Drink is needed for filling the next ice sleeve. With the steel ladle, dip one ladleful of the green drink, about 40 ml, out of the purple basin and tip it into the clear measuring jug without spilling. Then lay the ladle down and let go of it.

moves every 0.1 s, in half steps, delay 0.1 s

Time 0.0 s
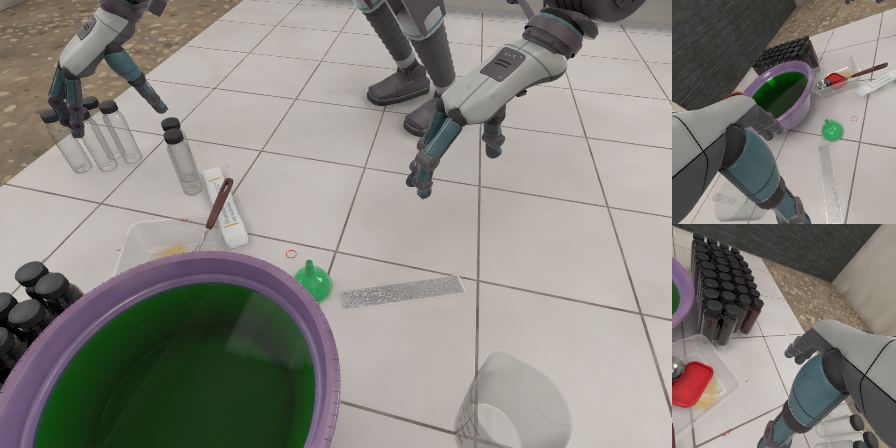C547 R398593403500600500414500450119t521486652i530630654m506630655e396471507 L541587359500600500586500551119t521513652i530370654m506370654e657484415

hold
L496502501503498500500t500497501i500503501m500504500
L489506503506494500500t500493501i500507501m500507500
L477514506513488501500t500490501i500510501m500510500
L465520507521480501500t500489500i500511500m500511500
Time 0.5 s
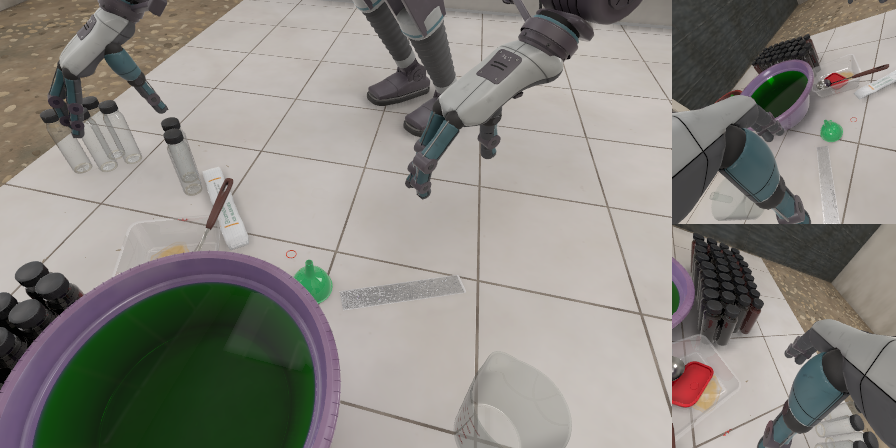C547 R398593403500600500414499450119t521486652i530630654m506630655e396471507 L540587359500600502585499552117t522511653i530374655m506373654e656485415

L455526511527474501500t500490500i500510500m500511500
L450528513528472500500t500490500i500510500m500511500
L449530514530472501500t500489500i500510500m500511500
L448530513530472501500t500489500i500510500m500511500
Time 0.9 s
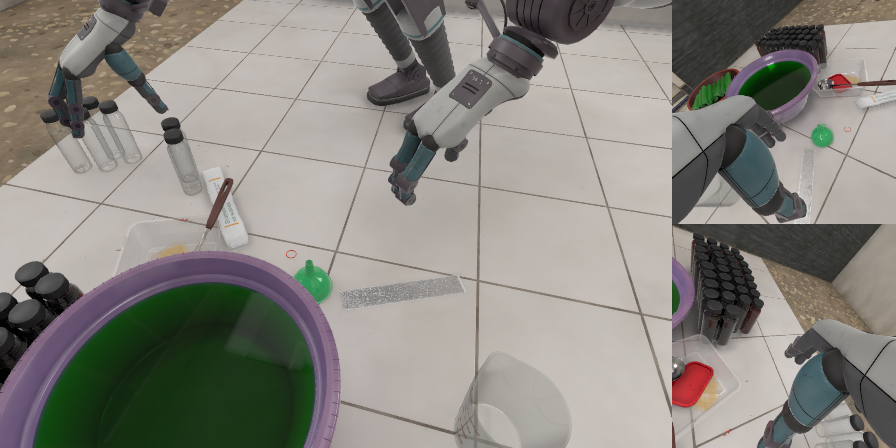C547 R398593403499600500414499450119t521486652i530630654m506630655e396471507 L531593362497598521574488566087t522496653i530389655m506389654e651494412

L448530513530470501500t500488500i500511500m500511500
L449530514530470501500t500489500i500511500m500511500
L449530514530472501500t500490500i500511500m500511500
L449530514530472501500t500491500i500511500m500512500
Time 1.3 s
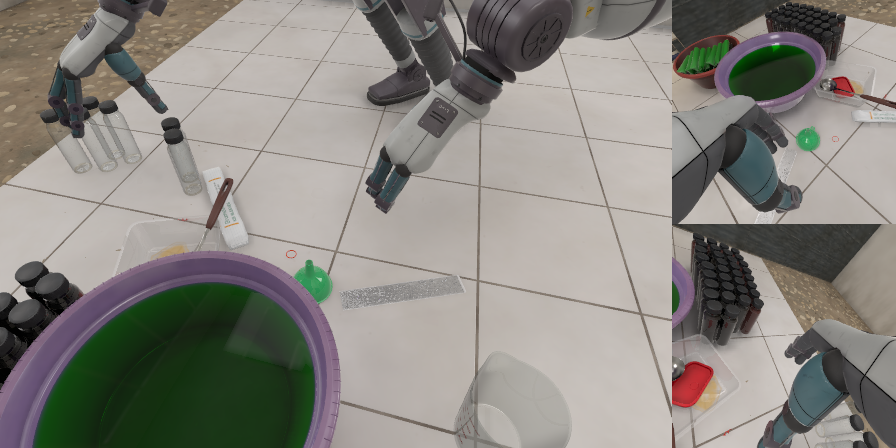C547 R398593403499600500414499450119t521486652i530630654m506630655e396471507 L520599366490591540560473576059t522482653i530403655m506402655e642506409

L448530516530472501500t500491500i500506500m500505500
L448530516530470501500t500498500i500505500m500504500
L448530516530470501500t500498500m500502500
L446530517530470501500i500503500m500501500
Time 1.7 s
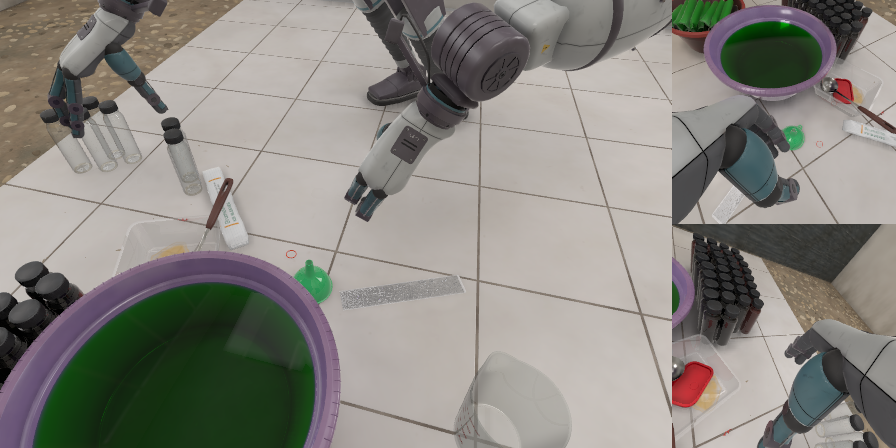C547 R398593403499600500414499450119t521486652i530630654m506630655e396471507 L509605370479581556544457579043t522474653i530411655m506411655e633517408

L448532518528472500500t500493499i500505499m500503499
L449534517528472500500t500498500i500499500m500501500
L449534517530472501500t500499500i500498500
L450534518530470501500m500499500
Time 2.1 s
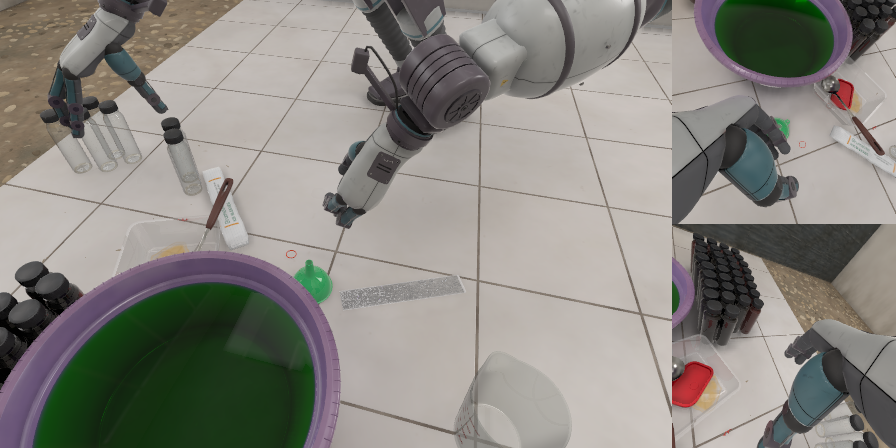C547 R398593403499600500414499450119t521486652i530630654m506630655e396471507 L498611374467568566529441575037t522471653i530414655m506413654e624528410

L448534518528470503500m500499500
L449538520528470500500
L448538521530470501500
L449536520530470501500
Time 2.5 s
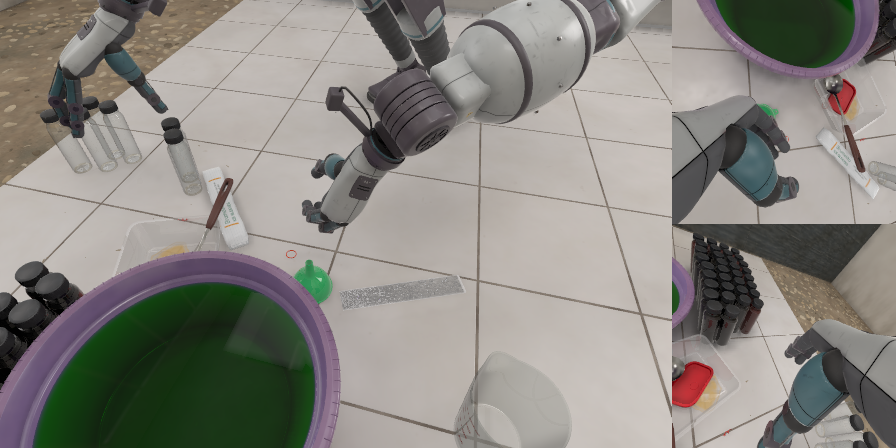C547 R398593403499600500414499450119t521486652i530630654m506630655e396471507 L486617378452553570515426565039t522472653i530412655m506412654e614538415

L449538520530472501500
L448538521528472500500
L448540521528472500500
L448538521528470500500
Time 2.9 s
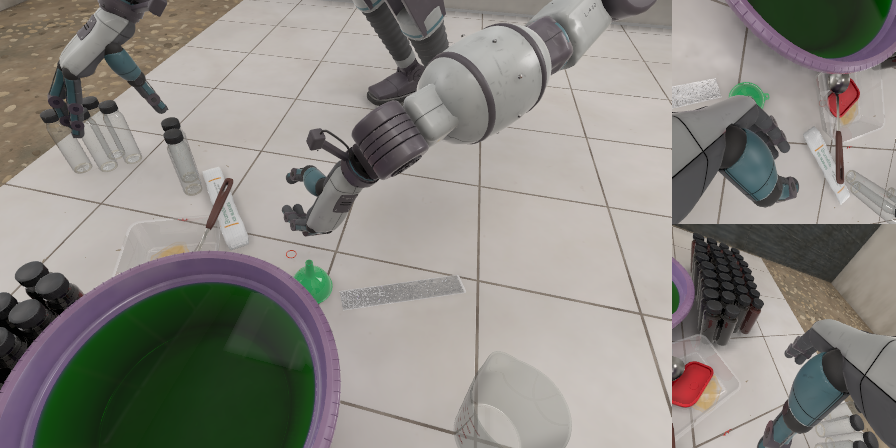C547 R398593403499600500414499450119t521486652i530630654m506630655e396471507 L475624383438537569504414550039t522472653i530412655m506412654e603547421

L450538521528470500500
L450538521530470501500
L453536521530470501500
L455534520530470501500
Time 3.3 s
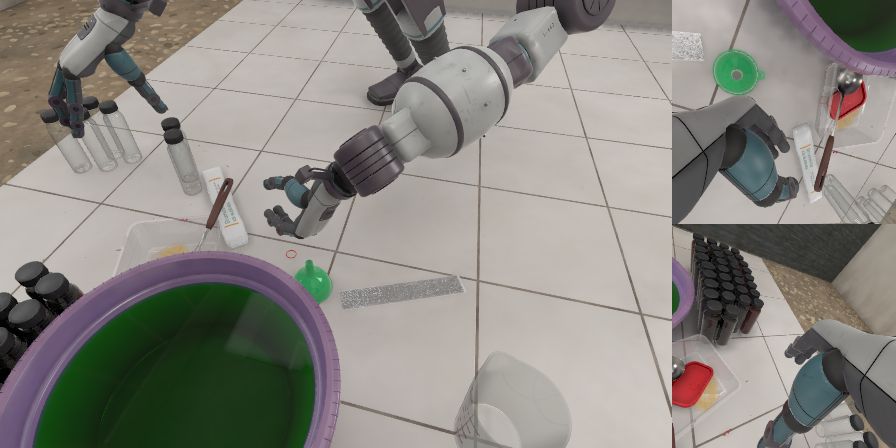C547 R398593403499600500414499450119t521486652i530630654m506630655e396471507 L465631386424522561497405531039t522472653i530412655m506412654e593555428

L456534521528472500500
L455532520528472500500
L458530520528470500500
L459528518530470501500
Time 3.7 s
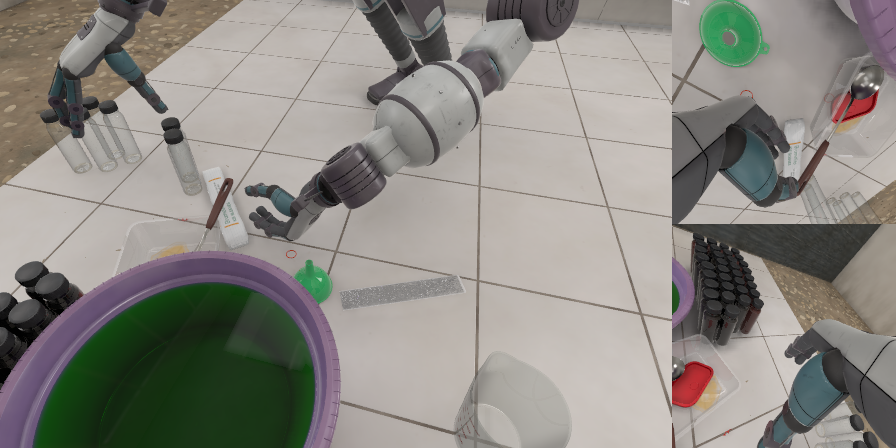C547 R398593403499600500414499450119t521486652i530630654m506630655e396471507 L455638390413511549493401509039t522472653i530412655m506412654e583560435

L462528518530472501500
L465526516528472500500
L472520514523478500500
L480512508516484499500
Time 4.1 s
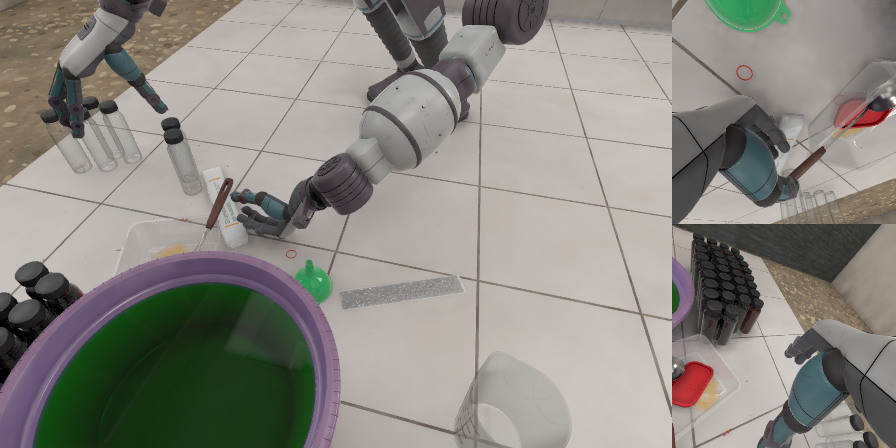C547 R398593403499600500414500450119t521486652i530630654m506630655e396471507 L447643393405501532494401487039t522472653i530412655m506412654e575563442

L490508504508490500500
hold
hold
hold
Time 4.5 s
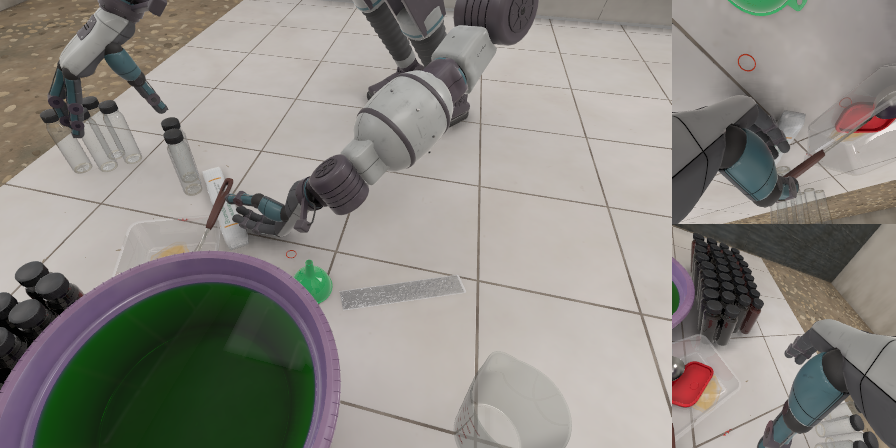C547 R398593403500600500414499450119t521486652i530630654m506630655e396471507 L445644394403500526495402482039t522472653i530412655m506412654e572564445

L499500501i500501500
L490500501t500496500i500504500m500503500
L482500504t500495500i500506500m500505500
L473500504i500506500
L470502507t500496500i500506500m500505500e487498484
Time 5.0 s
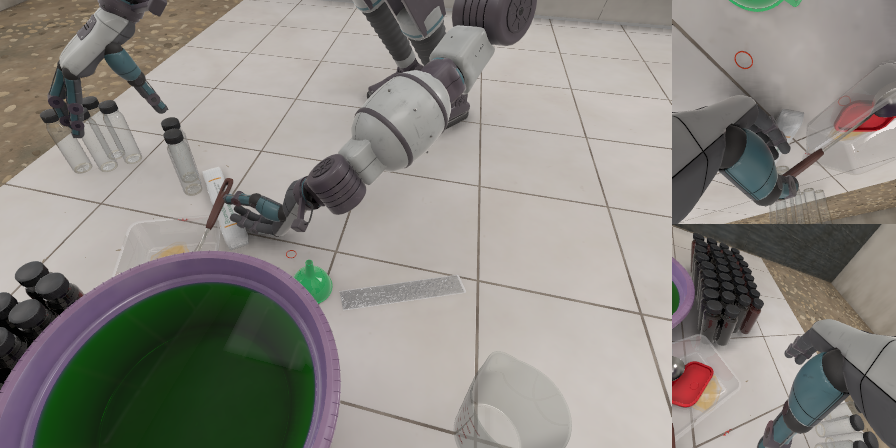C547 R398593403500600500414500450119t521486652i530630654m506630655e396471507 L444644394404500526495402482034t522469653i530415655m506414654e570565445

L469500506t500496500i500506500m500505500e492496475
L476502507i500506500e496496476
L482500507t500496500i500506500m500505500
L489500503t500496500i500506500m500505500
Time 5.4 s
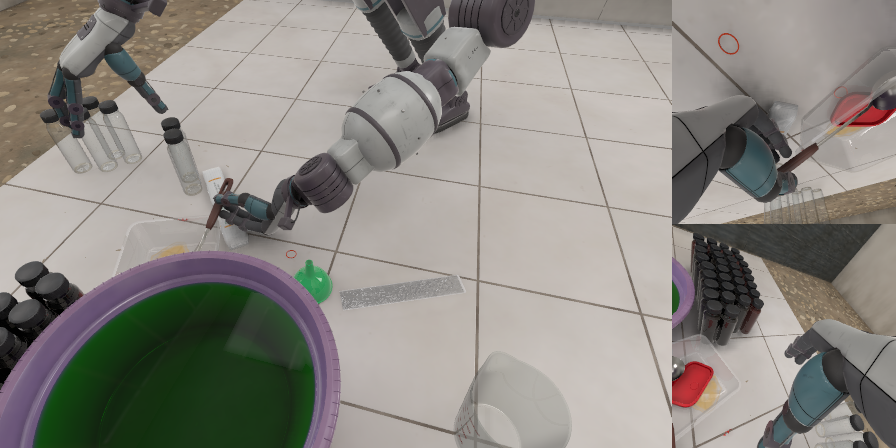C547 R398593403499600500414499450119t521486652i530630654m506630655e396471507 L438644395404500526495402482023t522465653i530423655m506420654e568564442

Lt500496500i500506500m500505500
L497500500t499496500i500506500m500505500
Lt499496500i500507499m500505500
Lt500496500i500507499m500505500
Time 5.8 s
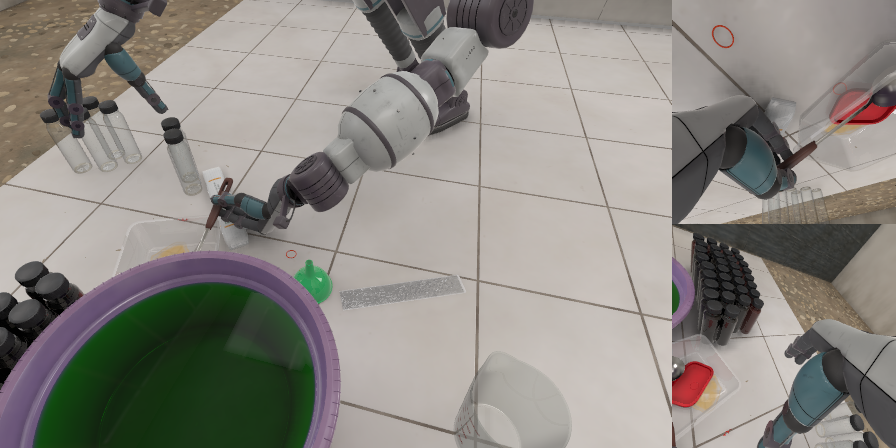C547 R398593403500600500414500450119t521486652i530630654m506630655e396471507 L436644396404500526495402482012t522460653i530429655m506426654e567564441

Lt500501500i500502499m500505500
Lm500505500
Lt500500499m500505500
Lt501486496i500509497m500502498
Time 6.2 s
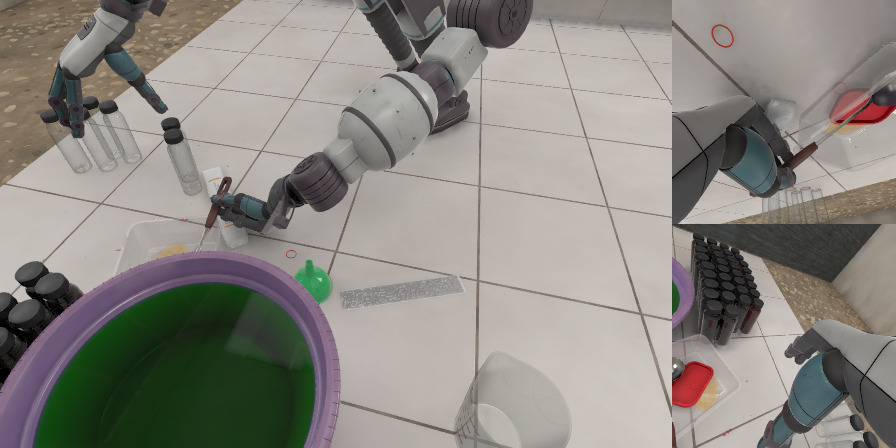C547 R398593403500600500414500450119t521486652i530630654m506630655e396471507 L436644396404500526495402482008t521460654i530432655m506432655e567564441

Lt502475492i499516494m500504496
Lt504477493m500503497
Lt503480494m500505498
Lt504481494i500516494
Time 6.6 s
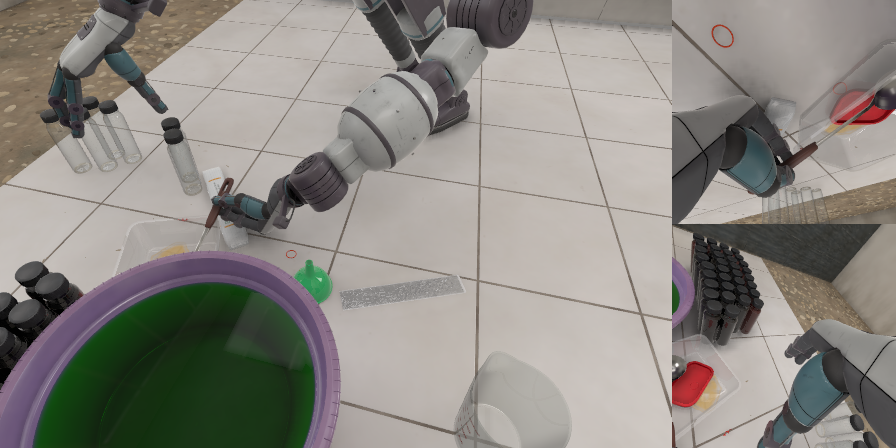C547 R398593403500600500414500450119t521486652i530630654m506630655e396471507 L436644396404500526495402482003t521456653i529432655m506433653e567564441

hold
Lm501505497
hold
hold
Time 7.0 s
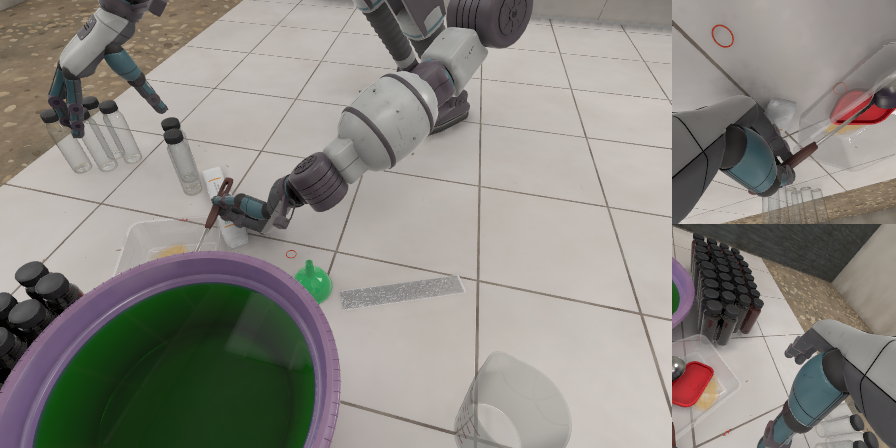C547 R398593403500600500414500450119t521486652i530630654m506630655e396471507 L436644396404500526495402482003t522457653i529432655m506434653e567564441

hold
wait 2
L499488501
L499476504
L497458511497500500500
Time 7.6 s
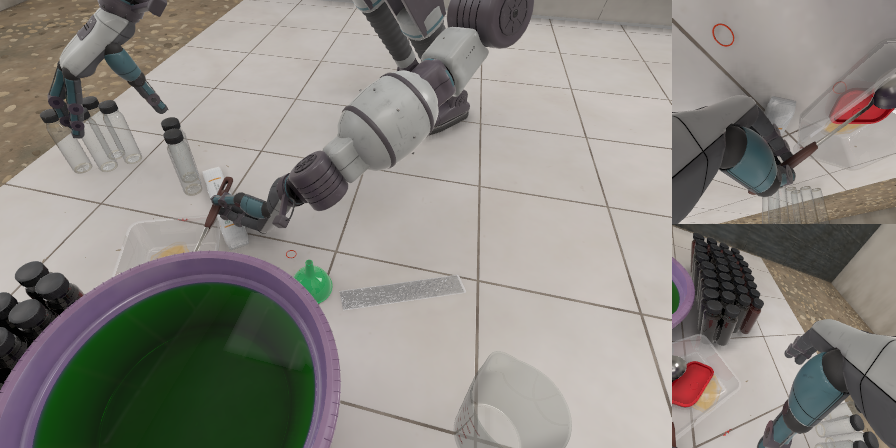C547 R398593403500600500414500450119t521486652i530630654m506630655e396471507 L436644396403500526495402482003t522457653i529432655m506434653e568564441

L496446524
L491432548496500501500
L486428571
L480434593
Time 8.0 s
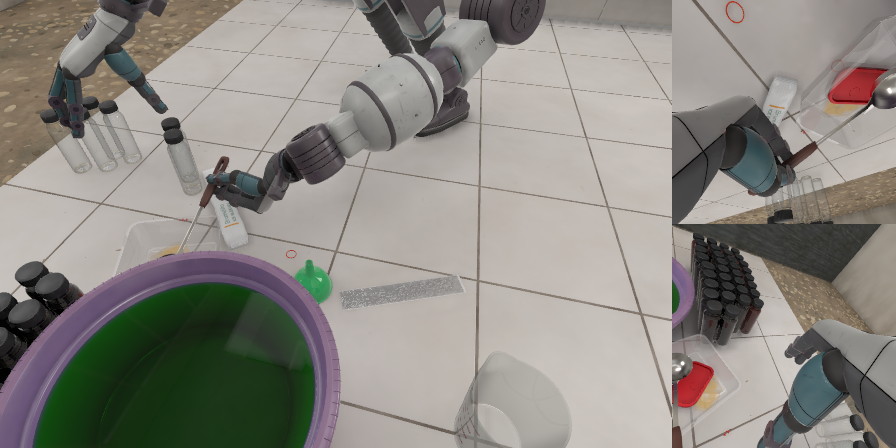C547 R398593403500600500414500450119t521486652i530630654m506630655e396471507 L435633401403501526495402483003t522457653i529432655m506434653e574564445

L476444600503500500500e537496523
L476444603e533496516
L482436589504502499500
L490418549507502499500
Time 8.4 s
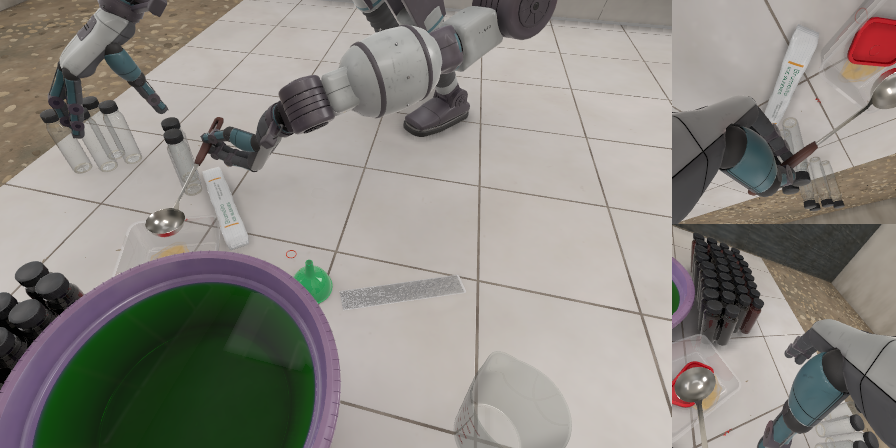C547 R398593403500600500414500450119t521486652i530630654m506630655e396471507 L431620422403501526494402483003t522457653i529432655m506434653e581563451

L501404496508502497500
L514408446507502499500
R500500500 L520418421507502499500
L528430404506502497500
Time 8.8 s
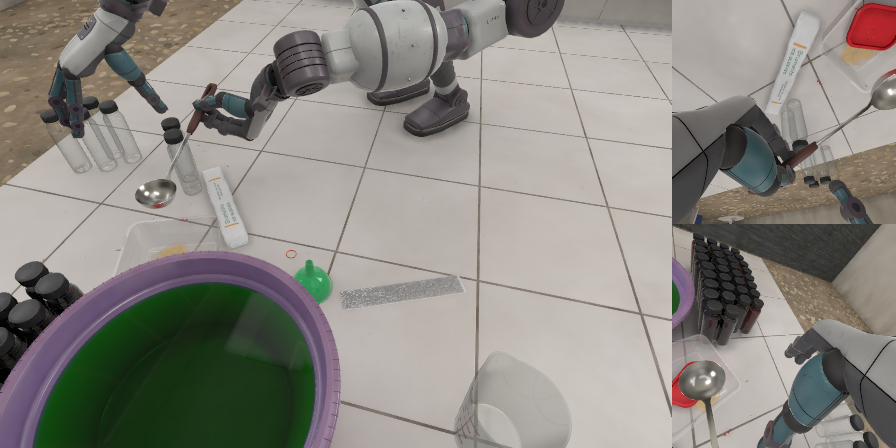C547 R398593403500600500414500450119t521486652i530630654m506630655e396471507 L432602420404502526491403478003t522457653i529432655m506434653e584563450

L534436401508502497500
L545446401510500496500
L551454401510500496500
L557462401510502496500
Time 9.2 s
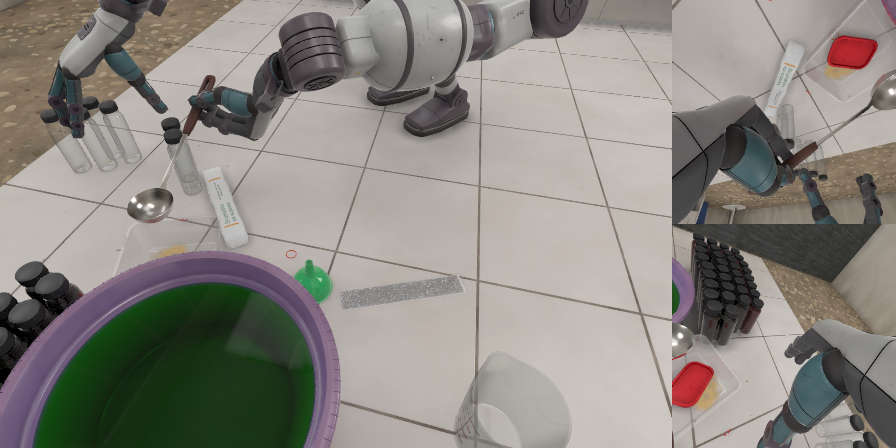C547 R398593403500600500414500450119t521486652i530630654m506630655e396471507 L439590401404504527488405472003t522457653i529432655m506434653e587559437

L561470400511502494500
L565480401511500494500
L565488401511500494500
L567500402511502494500
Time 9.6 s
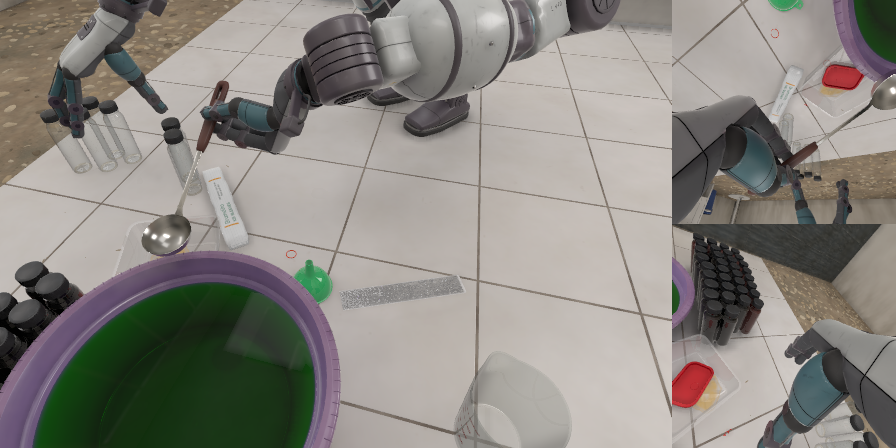C547 R398593403500600500414499450119t521486652i530630654m506630655e396471507 L452584381404506527484408464003t522457653i529432655m506434653e592553424

L568510401511502494500
L568522404513502493500
L565528407513500493500
L557532415510500493500
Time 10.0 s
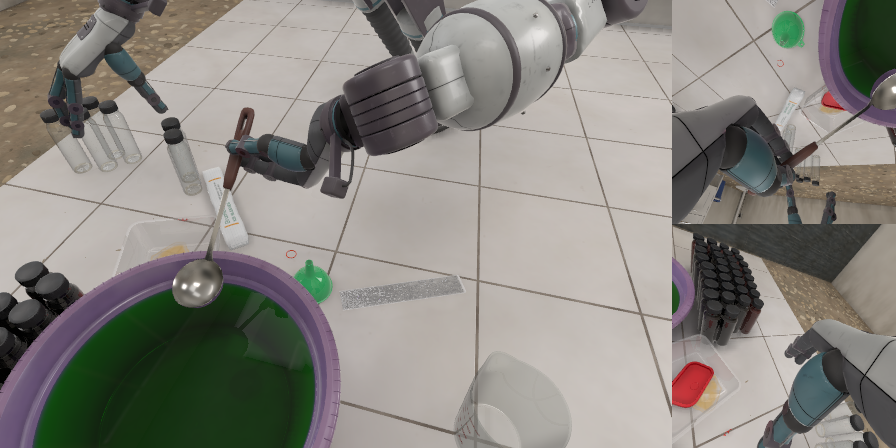C547 R398593403499600500414499450119t521486652i530630654m506630655e396471507 L465587362405507529480412457003t522457653i529432655m506434653e595547413

L547532428507500496500
L533526451504502496500
L520516469503500497500
L508508486
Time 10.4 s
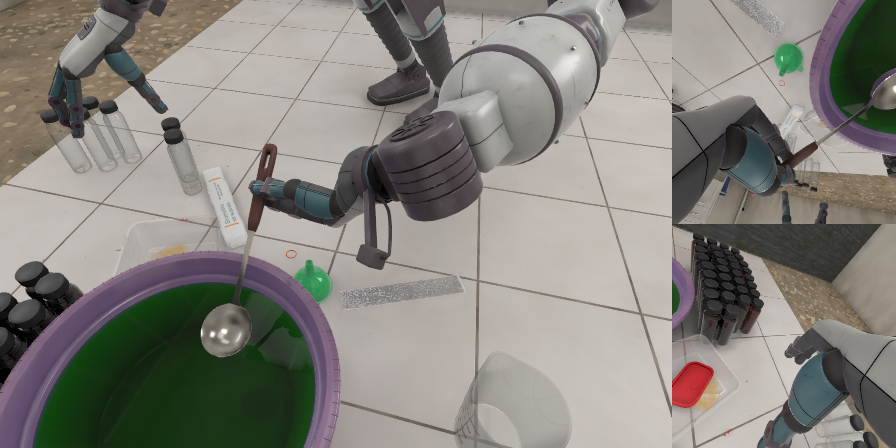C547 R398593403499600500414499450119t521486652i530630654m506630655e396471507 L474592349405508530477415452003t522457653i529432655m506434653e593544405

L504504496
hold
hold
hold
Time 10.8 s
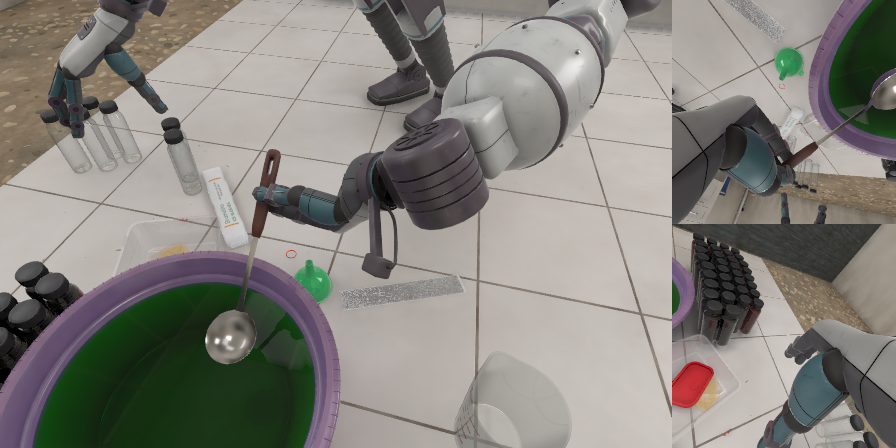C547 R398593403500600500414500450119t521486652i530630654m506630655e396471507 L475593347405508530477415452003t522457653i529432655m506434653e592543404

L499506499501500499500
L497514494
L496526490504500496500
L496534487507502496500
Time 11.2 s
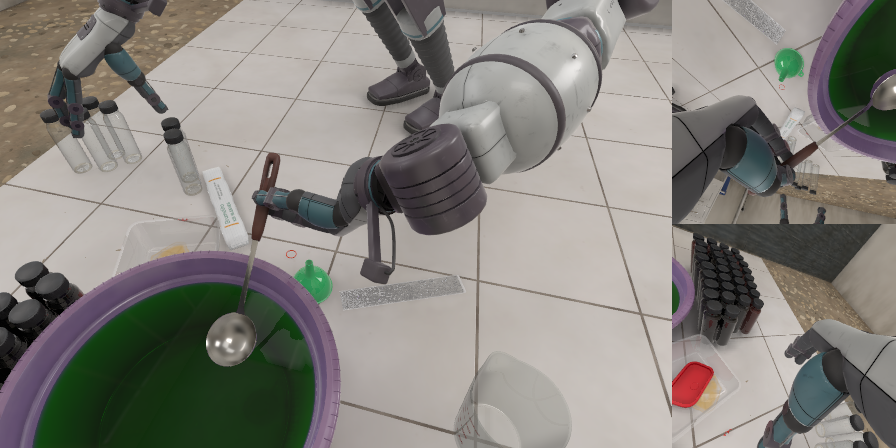C547 R398593403500600500414500450119t521486652i530630654m506630655e396471507 L474595347405509530477416451003t522457653i529432655m506434653e592543404

L494542486508502494500
L494546483510500493500
L493546482508500492500
L493540482507502493500
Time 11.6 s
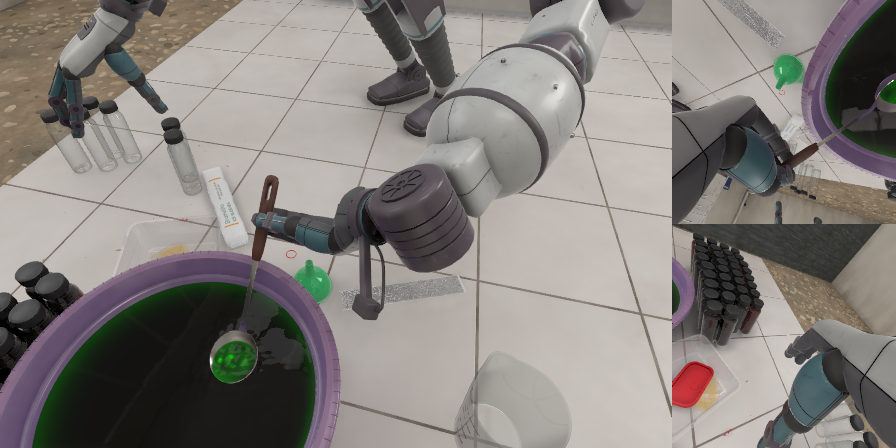C547 R398593403499600500414499450119t521486652i530630654m506630655e396471507 L473604344406511531473421446003t522457653i529433655m506434653e585543400

L493530484504502493500
L494522486
L497514489500500494500
L496508493497502497500
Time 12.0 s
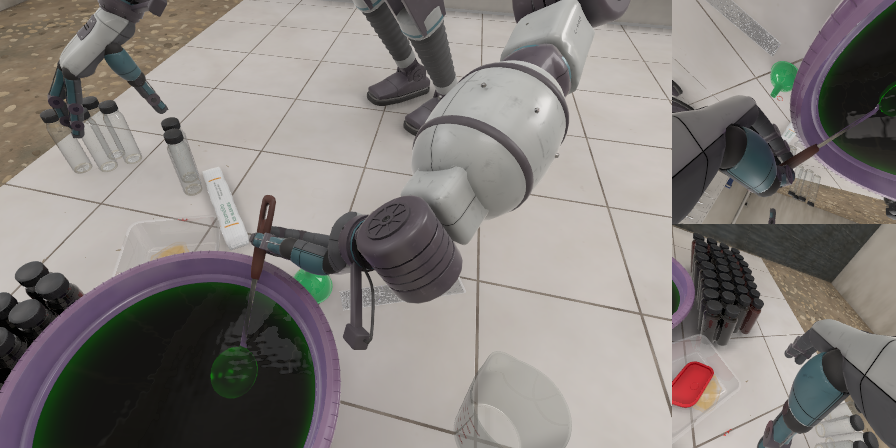C547 R398593403499600500414499450119t521486652i530630654m506630655e396471507 L472610341406513533470423444003t521457653i529433655m506433653e577543397

L499506499494502497500
L499506504490502499500
L501506513483500500500
L501508518477500503500
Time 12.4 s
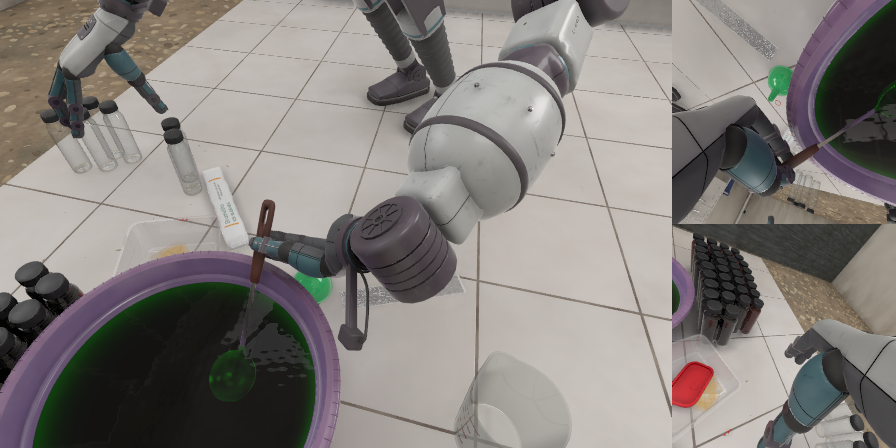C547 R398593403500600500414500450119t521486652i530630654m506630655e396471507 L472611341407515534468422447003t521457653i529433655m506433653e576542396

L504508524475500506500
L506508525472500506500
L507504524472500506500
L506500520473500507500
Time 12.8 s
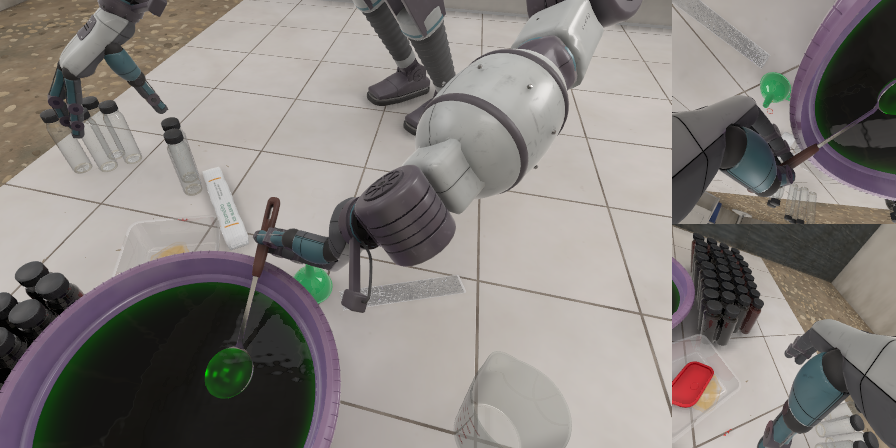C547 R398593403500600500414500450119t521486652i530630654m506630655e396471507 L472613345407519530470412463003t522457653i529433655m506434653e585544402

L503494514480500506500
L501490510486500503500
L500484506492500503500
L501482501
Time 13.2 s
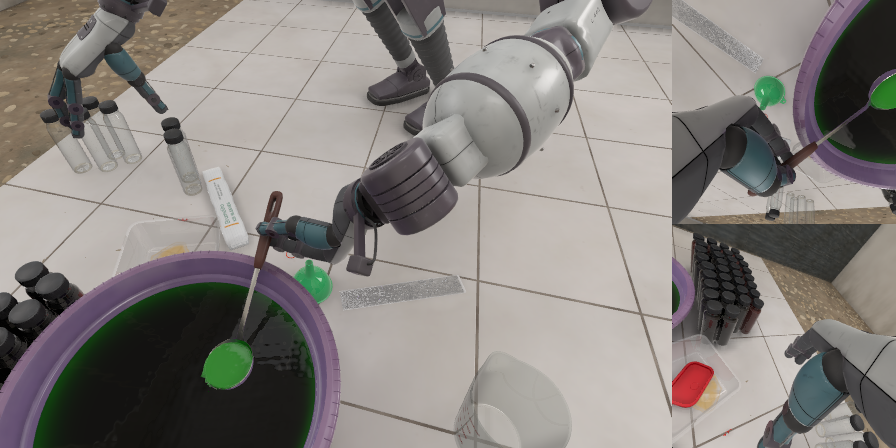C547 R398593403500600500414500450119t521486652i530630654m506630655e396471507 L473612348406520528472407475003t522457653i529432655m506435653e592545407

L500478500
L500476500
L500478500
L501482499
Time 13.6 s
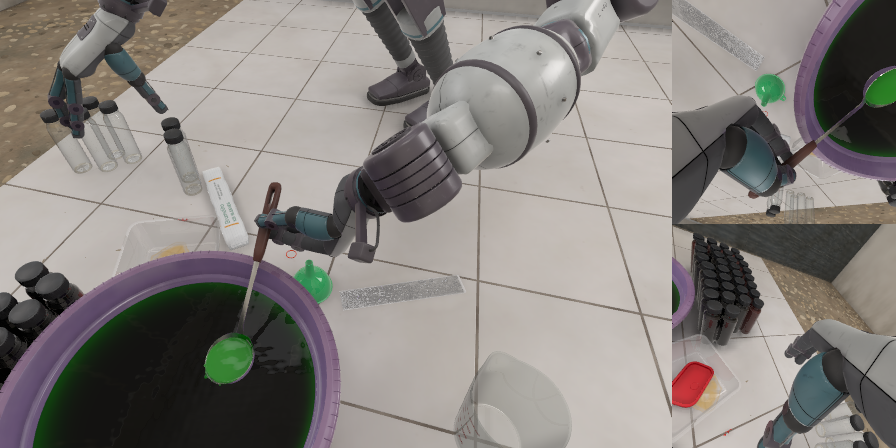C547 R398593403500600500414500450119t521486652i530630654m506630655e396471507 L473608348406520528473407476003t523457653i529432655m506435652e594545408

L501486499t501480493
L500490500t500480493
Lt499480493
Lt498480493
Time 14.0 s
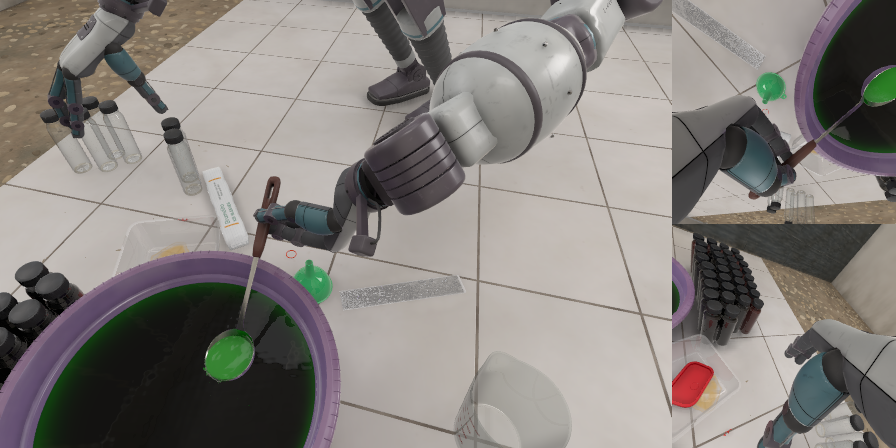C547 R398593403500600500414500450119t521486652i530630654m506630655e396471507 L473605348406520528473407476003t523457653i529432655m506435652e595544407

hold
hold
hold
hold
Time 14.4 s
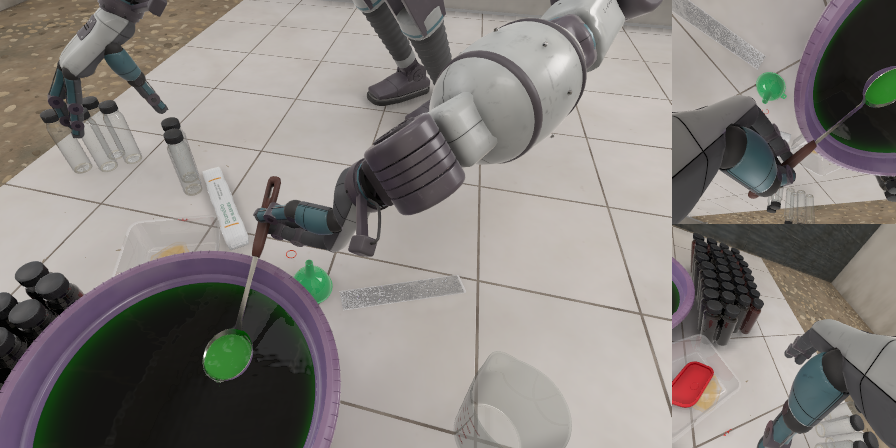C547 R398593403500600500414500450119t521486652i530630654m506630655e396471507 L473605348406520528473407475003t522457653i529432655m506435652e595544407

hold
hold
hold
hold
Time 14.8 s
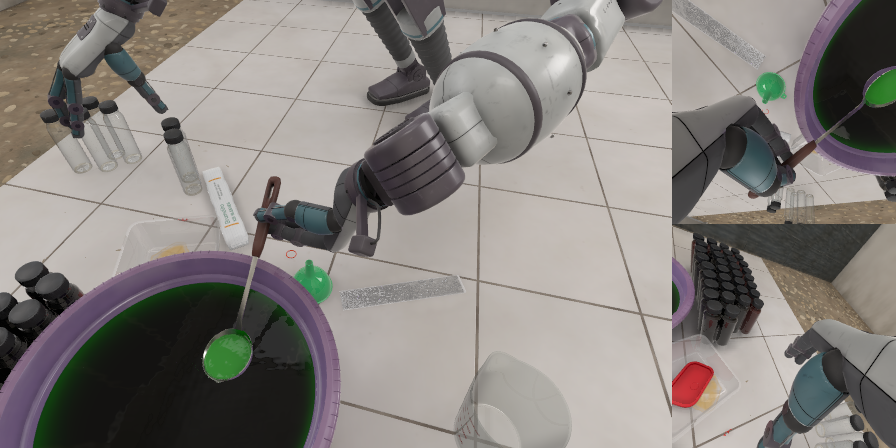C547 R398593403500600500414500450119t521486652i530630654m506630655e396471507 L473605348406520528473407475003t522457653i529432655m506435652e595544407

hold
hold
hold
hold
